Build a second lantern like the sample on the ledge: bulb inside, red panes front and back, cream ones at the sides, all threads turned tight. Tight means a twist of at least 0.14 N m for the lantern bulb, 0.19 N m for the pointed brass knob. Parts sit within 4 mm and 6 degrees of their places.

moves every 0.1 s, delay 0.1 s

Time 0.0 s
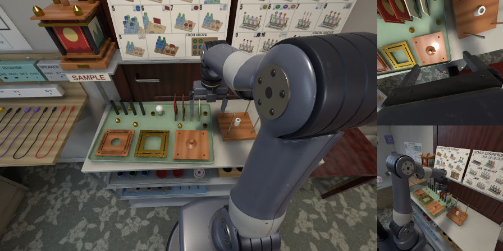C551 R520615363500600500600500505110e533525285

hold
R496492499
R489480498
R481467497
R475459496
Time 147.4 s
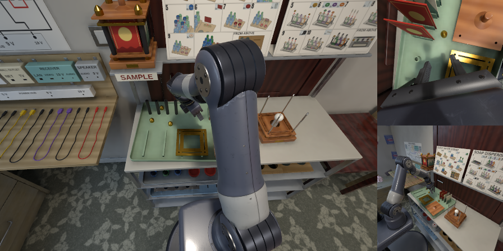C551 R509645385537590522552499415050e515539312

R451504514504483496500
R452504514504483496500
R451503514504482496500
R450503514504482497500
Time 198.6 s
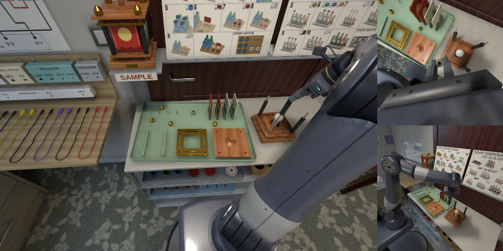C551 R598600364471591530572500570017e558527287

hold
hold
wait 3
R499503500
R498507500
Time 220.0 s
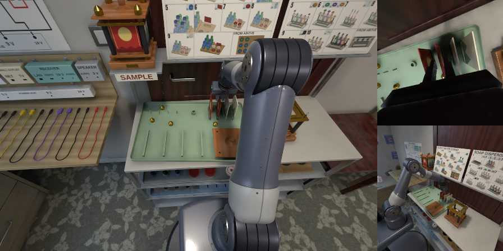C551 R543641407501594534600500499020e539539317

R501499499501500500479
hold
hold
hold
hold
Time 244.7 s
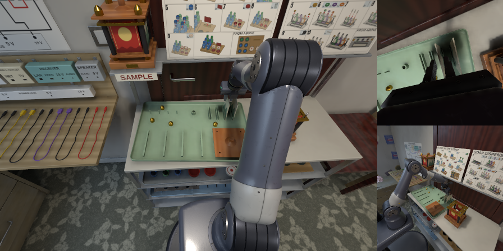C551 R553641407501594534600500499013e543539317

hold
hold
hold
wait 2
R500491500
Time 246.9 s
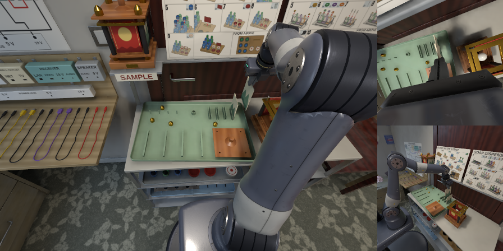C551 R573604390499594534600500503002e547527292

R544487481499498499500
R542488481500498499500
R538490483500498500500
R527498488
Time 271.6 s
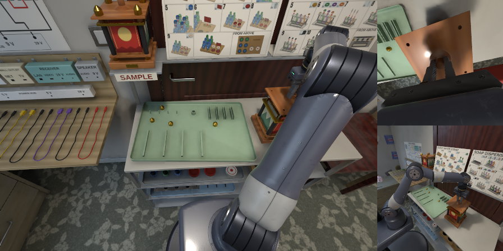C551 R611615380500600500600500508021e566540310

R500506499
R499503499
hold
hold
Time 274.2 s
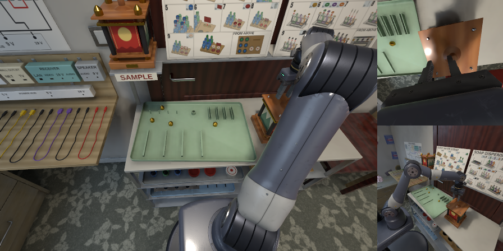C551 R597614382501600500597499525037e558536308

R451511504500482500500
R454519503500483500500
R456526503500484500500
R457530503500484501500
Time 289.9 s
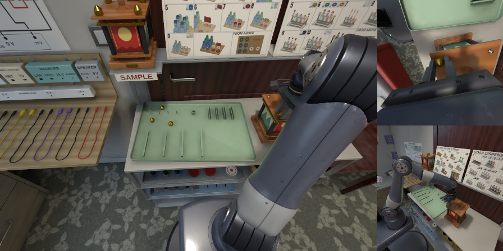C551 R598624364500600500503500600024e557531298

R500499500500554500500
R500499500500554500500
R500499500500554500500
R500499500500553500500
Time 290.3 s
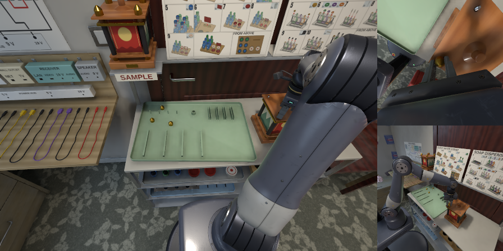C551 R598624364500600500574500567024e557531298

R500499500500554500500
R500499500500554500500
R500499500500553500500
R501499500500554500500
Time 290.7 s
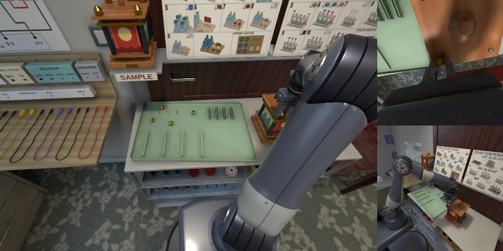C551 R598624364500600500600500493024e557531298

R501499500500554500500
R501499500500553500500
R501499500500553500500
R501499500500554500500
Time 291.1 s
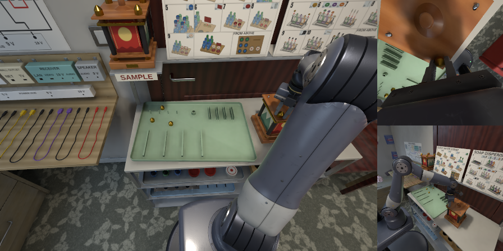C551 R597624364499600499565500424024e558531298

R501499500500555499500
R501499500500554499500
R501499500500554500500
R501499500500554500500
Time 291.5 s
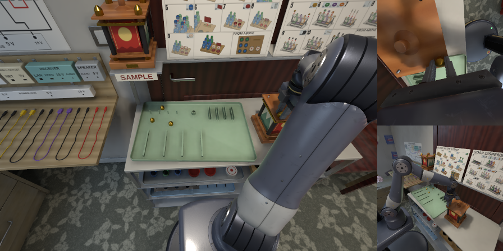C551 R597624364499600500489500401024e558531298

R501499500500553499500
R501499499500553499500
R501499499500554500500
R501499499500554500500
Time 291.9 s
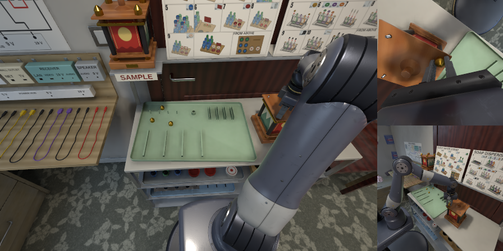C551 R597624364500600500421499439024e557531298

R501499499500554500500
R501499499500554500500
R501499499500554500500
R501499499500541500500
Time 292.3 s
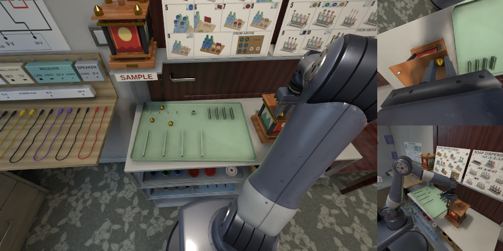C551 R598625364500600500401500515024e558531298

R501499499500520500500
hold
hold
R500499499500500500510
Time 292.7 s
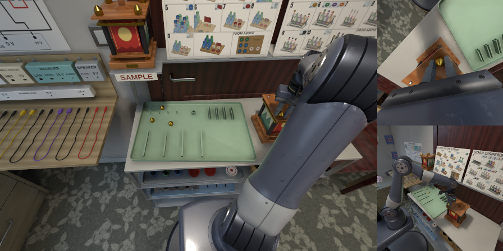C551 R598625364500600500406500533024e558531298

R500499499500500500507
hold
hold
R500500499500496500500
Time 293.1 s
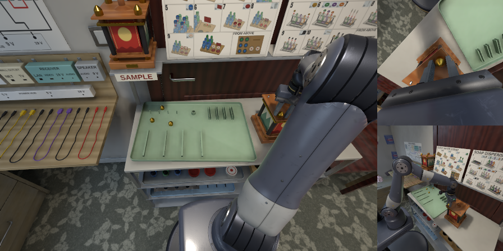C551 R598624364500600500406500533031e557531298

R500500499500477500500
R500500500500457500500
R500500500500448500500
R500499499500446500500
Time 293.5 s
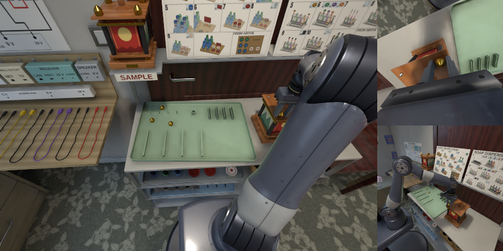C551 R598625364500600500402500481031e558531298

R500499499500446500500
R500500499500447500500
R500500500500446500500
R500500500500446500500
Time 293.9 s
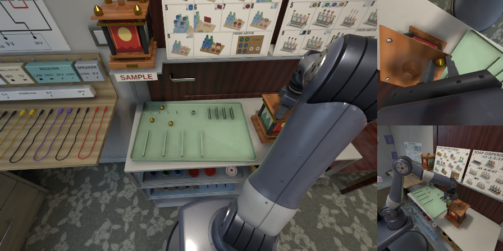C551 R598625364500600500446500416031e558531298

R500499499500446500500
R499499499500446500500
R500499499500447500500
R500500500500447500500
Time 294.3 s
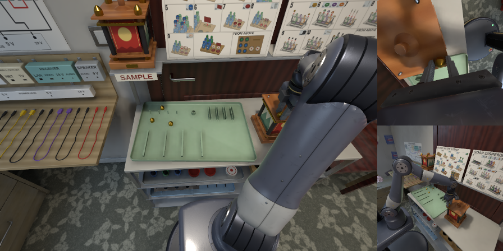C551 R598624364500600500523500403031e557531298

R500500500500446500500
R500500499500447500500
R500499499500446500500
R500499499500446500500
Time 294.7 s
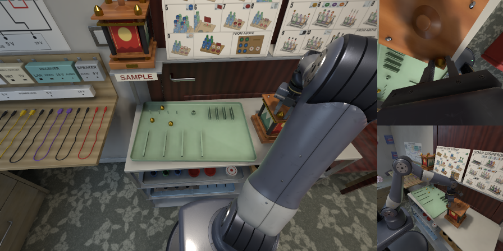C551 R598624364500600500586500450031e557531298

R500499500500447500500
R500500500500446500500
R500500499500446500500
R500500499500447500500
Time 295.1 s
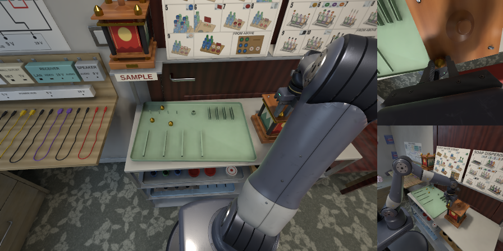C551 R598625364500600500596500527031e557531298

R500499499500446500500
R500499500500446500500
R500499500500446500500
R500500499500446500500
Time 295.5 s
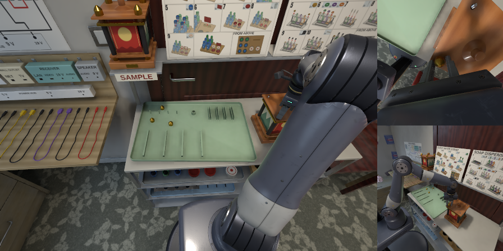C551 R598624364500600500547500588031e558531298

R499500499500446500500
R499500499500447500500
R500499499500446500500
R500499499500450500500
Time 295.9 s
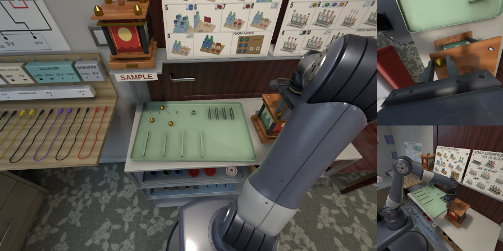C551 R598624364500600499468500595031e558531298

R500500500501469500500
R500500500
R500499499500498500500
R500499499
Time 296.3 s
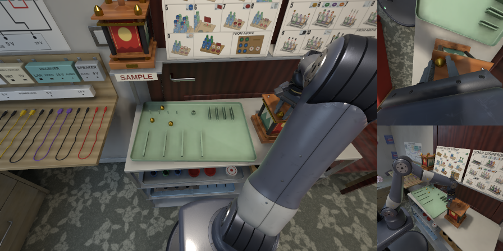C551 R598624364499600500443500582031e557531298

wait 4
R499500500
hold
R500500499
hold
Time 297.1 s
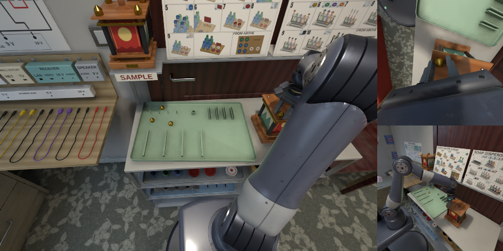C551 R598625364500600500443500582031e558531298

hold
R500499500500500500487
hold
hold
R499500499
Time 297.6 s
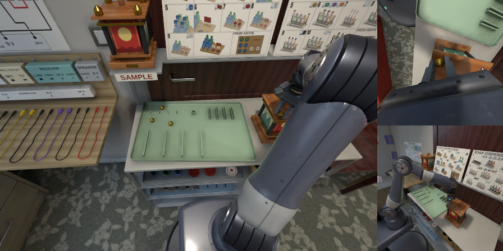C551 R598624364500600500443500582024e558531298

R499500499500512500500
R499500499500534500493
R499500499500549500504
R499500499500553500500
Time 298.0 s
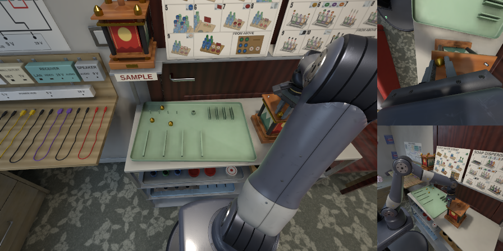C551 R598624364500600500473500596024e557531298

R499500499500554500500
R499500500500554500500
R499500500500554500500
R499500500500555500500
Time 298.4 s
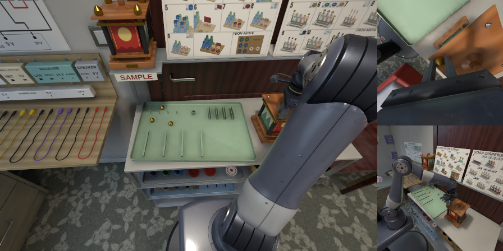C551 R598624364500600500550500587024e557531298

R499500500500555500500
R500500500500553500500
R500500500500554500500
R500500500500555500500
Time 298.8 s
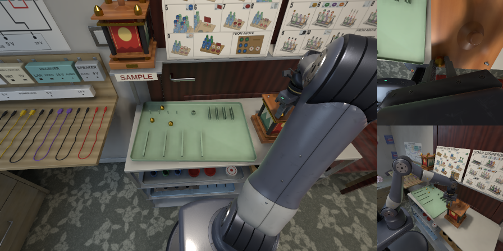C551 R598625364500600500597500524024e557531298

R500500500500554500500
R500500500501553500500
R500500500501554500500
R500500500500554500500
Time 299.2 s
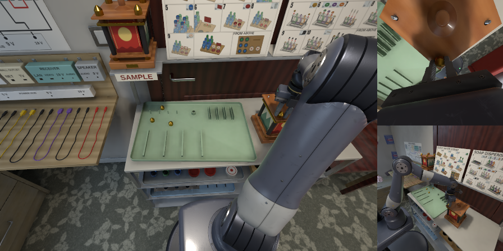C551 R597625364500600500584500446024e557531298

R500500500500554500500
R500500500500553500500
R501500500500554500500
R501500500500554500500
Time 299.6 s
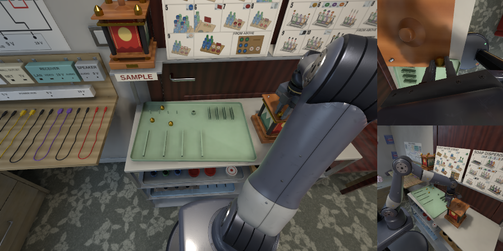C551 R597625364500600500519500402024e557531298

R501500500500553500500
R501500500500553500500
R501500499500554500500
R501500499500554499500
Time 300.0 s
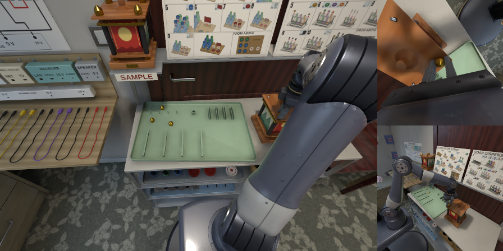C551 R597625364499600500443499418024e558531298

R501500499500554499500
R500500499500554500500
R500500499500555500500
R500500499500554500500
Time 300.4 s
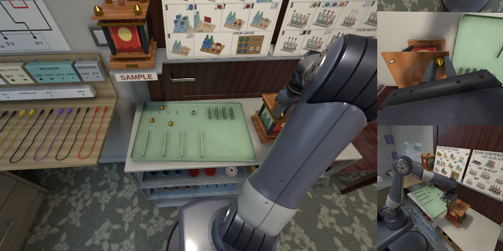C551 R597625364500600500401500485024e557531298

R500500499500542500500
R500500499500520500500
hold
hold
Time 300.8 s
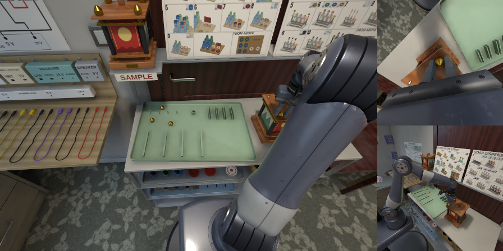C551 R598625364500600500406500533024e557531298

R500500499500499500510
R500500499500499500507
R500500499500500500500
hold
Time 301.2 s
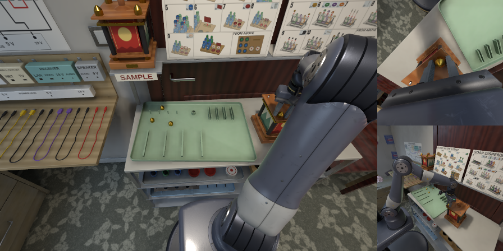C551 R598625364500600500405500532031e557531298

R500499500500496500500
R500499500500478500500
R500500499500458500500
R500500499500448500500
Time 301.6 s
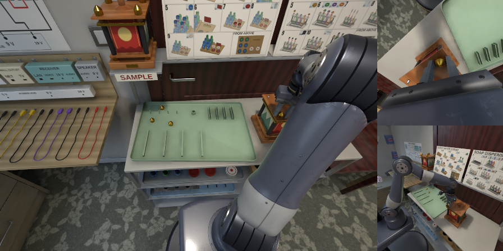C551 R598625364500600500401500510031e557531298

R500499499500446500500
R500499500500447500500
R499500500500446500500
R499500499500447500500
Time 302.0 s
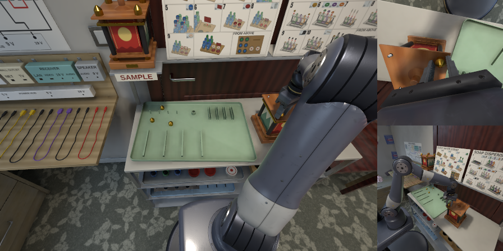C551 R598625364500600500423500436031e557531298

R500499499500446500500
R501499500500447500500
R500500500500446500500
R500500499500447500500
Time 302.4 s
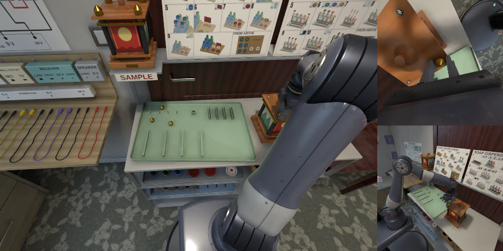C551 R598625364500600500494500400031e557531298

R500499499500447500500
R500499499500447500500
R500500500500446500500
R500500500500445500500
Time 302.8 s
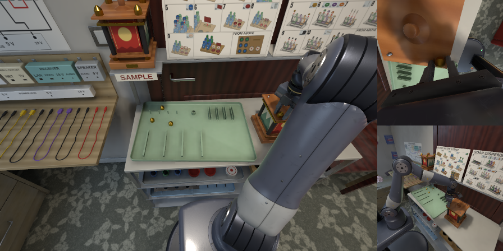C551 R598625364500600500567500426031e557531298

R500500499500446500500
R500499499500447500500
R500499499500447500500
R500499500500446500500
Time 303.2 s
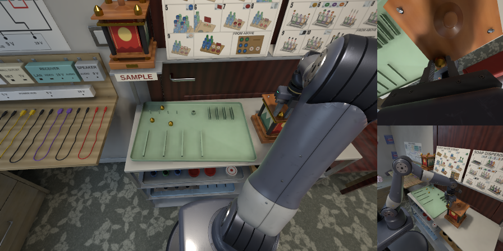C551 R598625364500600500600500498031e557531298

R500500500500447500500
R500500500500446500500
R500500499500447500500
R499500499500446500500
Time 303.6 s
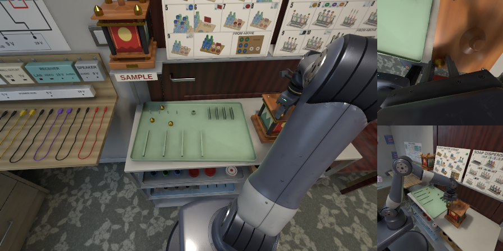C551 R598625364499600500571500570031e558531298

R499500499500446499500
R500499499500446499500
R500499499500446500500
R500499500500446500500
